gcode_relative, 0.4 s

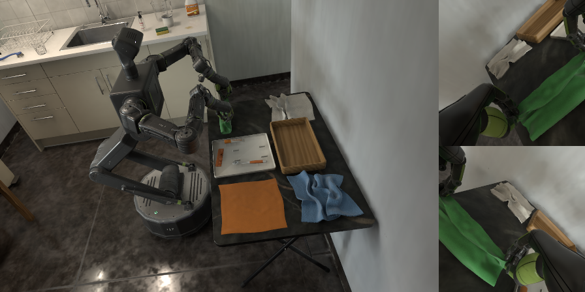R 437 -72 81, 0 0 -100, 98 20 0, 0, tips 16 42 122, 23 56 125, 6 55 123, -10 43 56, -22 42 51. L 436 141 80, 0 1 -100, -99 14 0, 0, tips 16 -44 122, 23 -55 124, 6 -54 123, -10 -43 56, -22 -42 51. Base. Camera 547 -1335 1029, -10 74 -66, 99 0 -15

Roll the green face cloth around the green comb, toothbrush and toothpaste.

T1 G91 G1 X-8.4 Y0.1 Z-6.0
T2 G91 G1 X-8.3 Y-0.1 Z-5.6
